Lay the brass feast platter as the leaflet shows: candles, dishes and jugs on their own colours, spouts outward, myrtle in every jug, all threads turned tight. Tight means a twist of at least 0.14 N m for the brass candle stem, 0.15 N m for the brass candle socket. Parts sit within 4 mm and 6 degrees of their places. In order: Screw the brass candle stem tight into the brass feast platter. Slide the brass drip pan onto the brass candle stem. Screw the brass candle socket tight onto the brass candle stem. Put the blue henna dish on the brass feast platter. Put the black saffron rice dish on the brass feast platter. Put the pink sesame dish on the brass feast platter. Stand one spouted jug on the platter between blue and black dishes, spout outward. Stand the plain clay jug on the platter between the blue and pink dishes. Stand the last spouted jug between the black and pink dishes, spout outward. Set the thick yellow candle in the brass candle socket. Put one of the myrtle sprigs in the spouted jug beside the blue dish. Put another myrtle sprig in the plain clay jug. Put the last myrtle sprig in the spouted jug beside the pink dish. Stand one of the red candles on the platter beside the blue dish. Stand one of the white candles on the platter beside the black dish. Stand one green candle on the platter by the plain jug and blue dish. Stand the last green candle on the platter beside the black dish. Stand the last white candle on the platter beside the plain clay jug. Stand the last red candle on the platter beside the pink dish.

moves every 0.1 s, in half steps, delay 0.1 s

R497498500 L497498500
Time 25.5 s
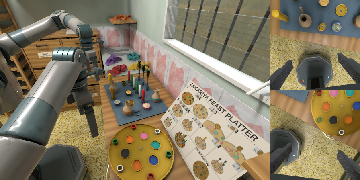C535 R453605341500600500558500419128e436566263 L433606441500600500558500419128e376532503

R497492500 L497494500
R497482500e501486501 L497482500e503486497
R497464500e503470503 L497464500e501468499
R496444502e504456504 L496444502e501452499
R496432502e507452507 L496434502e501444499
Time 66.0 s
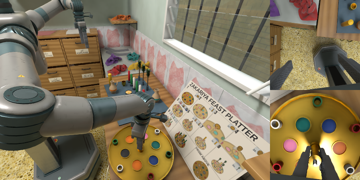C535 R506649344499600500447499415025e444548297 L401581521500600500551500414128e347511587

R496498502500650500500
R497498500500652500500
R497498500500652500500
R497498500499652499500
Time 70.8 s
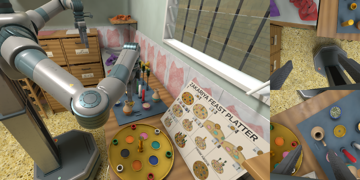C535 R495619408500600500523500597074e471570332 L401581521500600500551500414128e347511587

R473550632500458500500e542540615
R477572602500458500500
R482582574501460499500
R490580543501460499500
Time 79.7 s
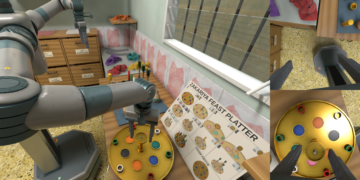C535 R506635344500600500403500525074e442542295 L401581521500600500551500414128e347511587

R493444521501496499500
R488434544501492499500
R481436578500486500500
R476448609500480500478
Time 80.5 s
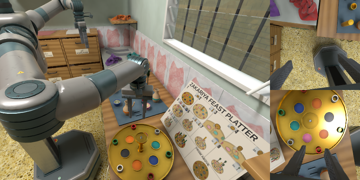C535 R501622371500600500400500509052e451549302 L401581521500600500551500414128e347511587

R465494647500474500500
R465498647500474500500
R467498648500474500500
R467498648500476500500
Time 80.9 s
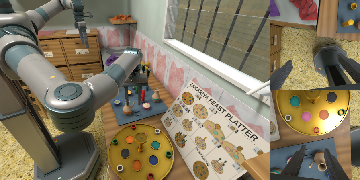C535 R496621394500600500400500495052e463558316 L401581521500600500551500414128e347511587

R465498647500476500500
R465498647500476500500
R465498647500476500500
R465498647500476500500
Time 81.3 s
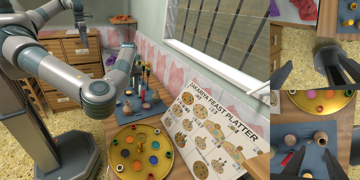C535 R492621417500600500402500482052e474567335 L401581521500600500551500414128e347511587

R465498647500476500500e553516639
R467498648503474500500e547500639
R467498645501474499500e540496641
R465498647501474499500e534490641
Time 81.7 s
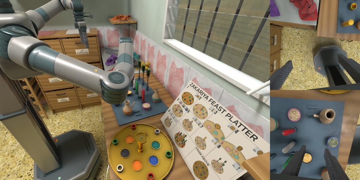C535 R487621441500600500405500468052e482569357 L401581521500600500551500414128e347510587

R467498645500476500500e529482644
R467498645500476500500e520484644
R467498645501476501500e510488645
R467500642503476500500
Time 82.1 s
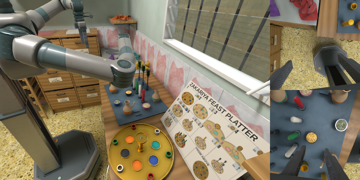C535 R482622464499600499410499456052e486567380 L401581521500600500551500414128e347510587

R469498631501476499500
R473498615501476499500
R478498592501474499500
R483498570503476500500
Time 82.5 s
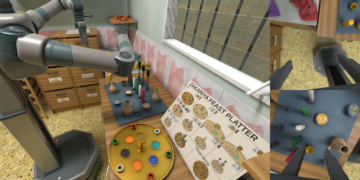C535 R478622484500600499417499444052e485566400 L401581522500600500551500414128e347510587

R488498547503478500500
R492498528501482499500
hold
R497498506
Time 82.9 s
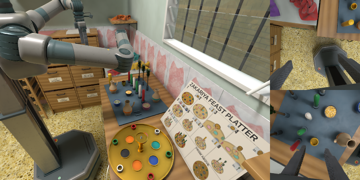C535 R476622490500600500423499436052e484565406 L401581522500600500551500414128e347510587

hold
hold
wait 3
R501498496
hold
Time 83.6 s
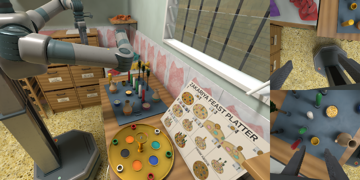C535 R476622491500600500424500435052e484565407 L401581522500600500551500414128e347510587

R500498494
hold
R498498496
hold
hold
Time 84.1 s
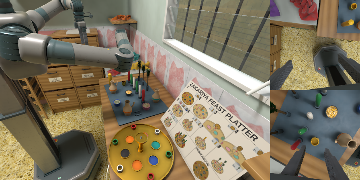C535 R476622490500600500424500435052e484565406 L401581522500600500551500414128e347510587

R500516497
R500534497
R500560497
R500578497
R499602499
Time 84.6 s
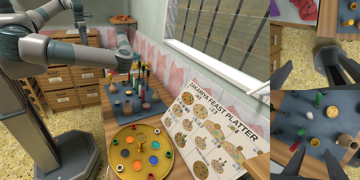C535 R477628490500600500424500435052e483569406 L401581522500600500551500414128e347510587

R499618499
R497614497
R498596496
R500568497
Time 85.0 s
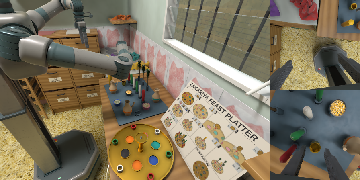C535 R477645490500600499424499435052e480578405 L401581522500600500551500414128e347510587

R500544497
R499524499
R497514497
hold
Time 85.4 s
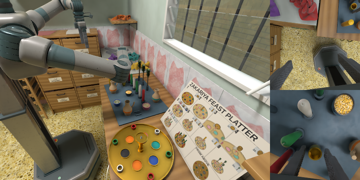C535 R477653490500600500424500435052e479580405 L401581522500600500551500414128e347510587

hold
hold
R500498497501500501460
R500498497501500501460
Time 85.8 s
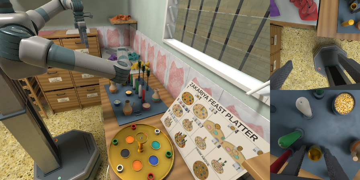C535 R476654490500600500424500435052e479581405 L401581522500600500551500414128e347510587

R500498497500500500465
hold
hold
hold
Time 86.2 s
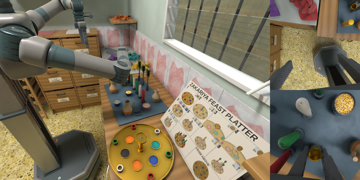C535 R477654490500600500424500435035e479581405 L401581522500600500551500414128e347510587

R499486499
R500472497
R503448491500496500500
R507428479500492500500
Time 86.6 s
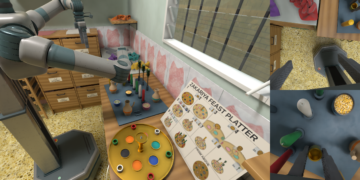C535 R477650490500600500424500435035e479579405 L401581522500600500551500414128e347510587

R516412452500488500500
R525408424501484501500
R534418395501480501500
R542436377499480501500
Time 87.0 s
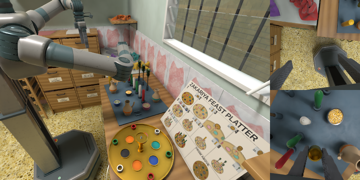C535 R480637481500600501430501429035e484572395 L401581522500600500551500414128e347510587

R545454366499480501500
R546468362499480501500
R548476360500478500500
R549480359500478500500
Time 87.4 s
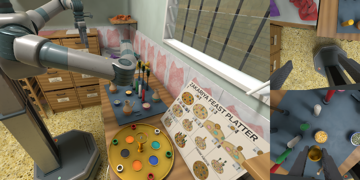C535 R487631462500600501437500422035e485568379 L401581521500600500551500414128e347510587

R549484359499478501500
R549484359497480500500
R548484360497480500500
R546484359499480499500
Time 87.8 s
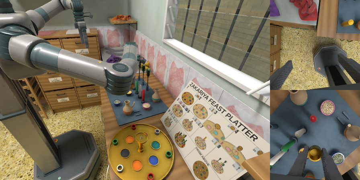C535 R496629437500600500448500415035e482562353 L401581521500600500551500414128e347511587

R543484359500480500500
R542484358500480500500
R539484358500480500500
R538484356499480499500
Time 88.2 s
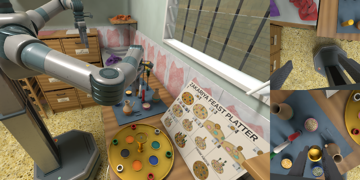C535 R502627418500600501457500410035e477559338 L401581521500600500551500414128e347511587

R533482355499480499500
R529482356497480500500
R525482355499478501500
R519484355499478501500
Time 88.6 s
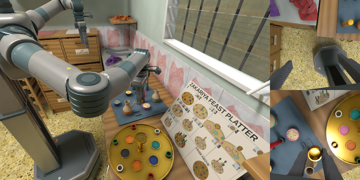C535 R508624392500600500469500405035e466553318 L401581521500600500551500414128e347511587

R511484353500478500500
R501484351499480499500
R492482352499480499500
R485482356499480499500
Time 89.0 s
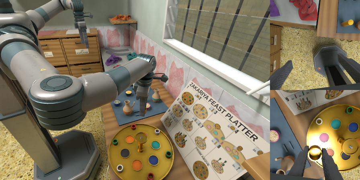C535 R510623371500600500479500402035e457549308 L401581521500600500551500414128e347511587

R484488369500480500500
R483496384500480500500
R487506410500480500500
R489514434497480500500
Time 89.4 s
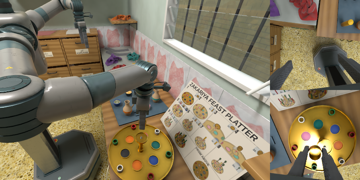C535 R508622351500600500490500401035e445542297 L401581521500600500551500414128e347511587

R492518462499482499500
R494514480499486499500
R496510493500490500500
hold
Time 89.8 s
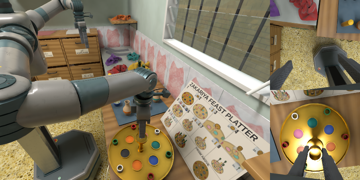C535 R507625344500600500500500400035e440540294 L401581521500600500551500414128e347511587

hold
hold
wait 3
R496494504
hold
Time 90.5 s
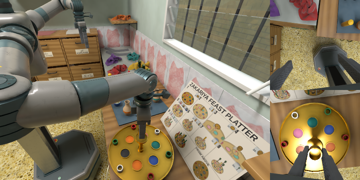C535 R507625344500600500501500400035e440540294 L401581521500600500551500414128e347511587

hold
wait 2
R496502502
R496508502
R496512502
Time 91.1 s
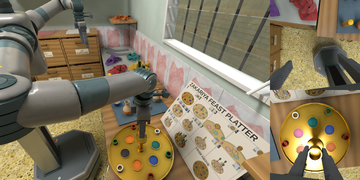C535 R506625344500600500501500400035e440540294 L401581521500600500551500414128e347511587

R499512501
R499514501
R499514501
R497514500
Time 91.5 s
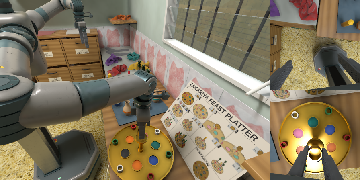C535 R506627345499600500501500400035e441541294 L401581521500600500551500414128e347511587

R497510500
R497506500
hold
hold
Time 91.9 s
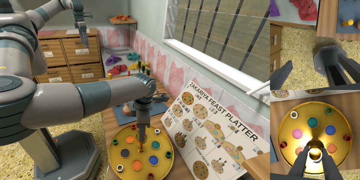C535 R507630344500600500501500400035e441541294 L401581521500600500551500414128e347511587

hold
R496500502500546500500
R496500502500592500500
R496500502501632499500
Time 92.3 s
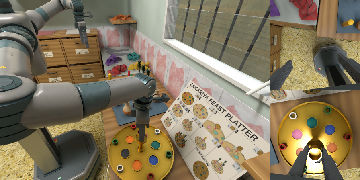C535 R507630344500600500483500401035e441541294 L401581521500600500551500414128e347511587

R496500502501646499500
R497500503500652500500
R497500503500652500500
R497500503500654500500
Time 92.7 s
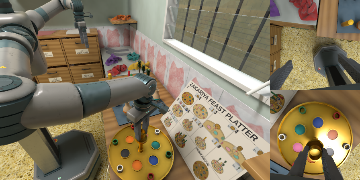C535 R507630344500600500417500444035e441541294 L401581521500600500551500414128e347511587

R496500502501654499500
R496500502500654500500
R496500502500654500500
R496500502500654500500
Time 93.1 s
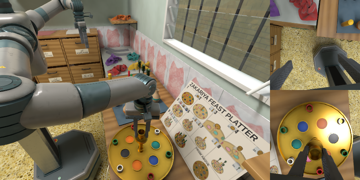C535 R507630344500600500403500524035e441541294 L401581521500600500551500414128e347511587

R496500502500654500500
R497500503500652500500
R497500503500652500500
R496500502500652500500
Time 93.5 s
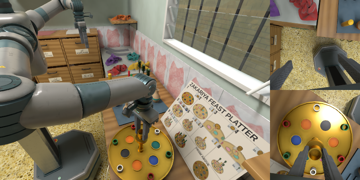C535 R507630344500600500452500588035e441541294 L401581521500600500551500414128e347511587

R496500502500654500500
R496500502500654500500
R496500502500654500500
R496500502500654500500
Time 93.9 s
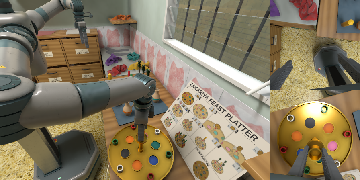C535 R507630344500600500533500594035e441541294 L401581521500600500551500414128e347511587

R496500502500654500500
R496500502500654500500
R496500502500654500500
R496500502500654500500
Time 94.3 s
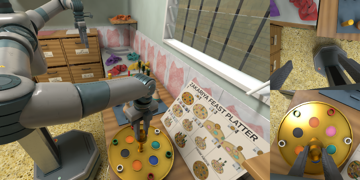C535 R507630344500600500592500539035e441540294 L401581521500600500551500414128e347511587

R496500502500646500500
R496500502500606500500
R496500502501562501500
hold
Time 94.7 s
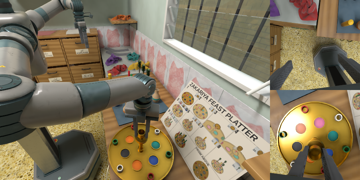C535 R507630344500600500598500478035e441541294 L401581521500600500551500414128e347511587

hold
hold
hold
R497496500500500500500
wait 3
R496498502500498500512
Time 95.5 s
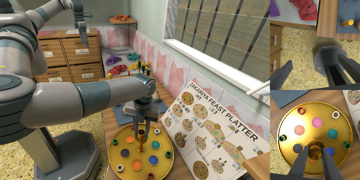C535 R507630344500600500596500472035e441541294 L401581521500600500551500414128e347511587

R496500502500488500500
R496500502500452500500
R497500503500410500500
R499498501500376500500
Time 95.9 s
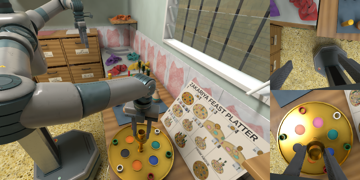C535 R506630344500600500599500484047e441541294 L401581521500600500551500414128e347511587

R499498501500362500500
R497498500500356500500
R497498500500354500500
R497498500500354500500
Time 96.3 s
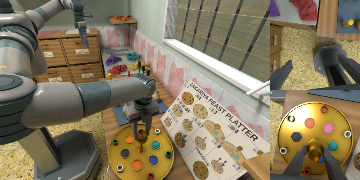C535 R506630345500600500589500546047e441541294 L401581521500600500551500414128e347511587

R497496500500354500500
R497498500500354500500
R497498500500354500500
R497498500500354500500
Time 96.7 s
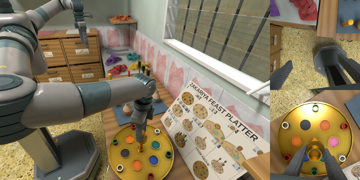C535 R506630344500600500528500596047e441541294 L401581521500600500551500414128e347511587

R499496501501354499500
R499496501501354499500
R497496500500354500500
R496498502500354500500
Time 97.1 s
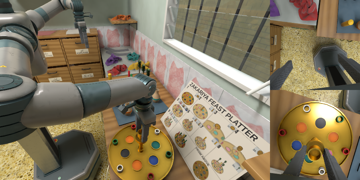C535 R507630345500600500442500582047e441540294 L401581521500600500551500414128e347511587

R496498502500352500500
R497498500500352500500
R497498500500354500500
R497496500500354500500
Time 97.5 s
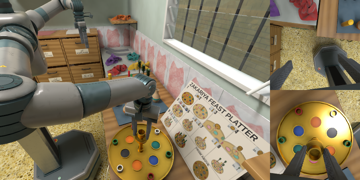C535 R506630345500600500401500515047e441540294 L401581521500600500551500414128e347511587

R497498500500354500500
R497498500500354500500
R497498500500354500500
R497496500500354500500
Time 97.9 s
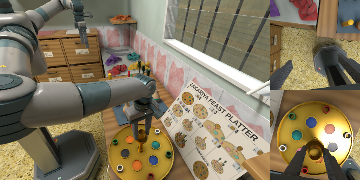C535 R506630344500600500421500439047e441540294 L401581521500600500551500414128e347511587

R497496500500354500500
R497496500500354500500
R497498500500360500500
R497498500500398500500
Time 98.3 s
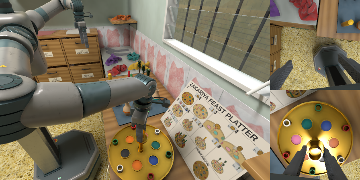C535 R507630344500600500488500401047e441540294 L401581521500600500551500414128e347511587

R496498502500442500500
hold
hold
hold
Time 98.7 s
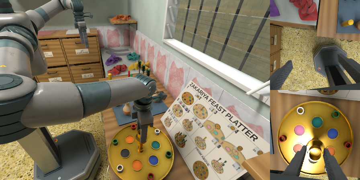C535 R506630344499600500523500403047e441540294 L401581521500600500551500414128e347511587

hold
R499498501500502500482
R499498501500510500500
R499498501500548500500
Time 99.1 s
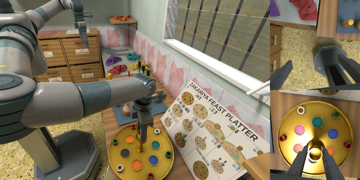C535 R506630344499600500522500402035e441540294 L401581521500600500551500414128e347511587

R499498501500590500500
R499498501500624500500
R499498501500638500494
R499498501499644499500
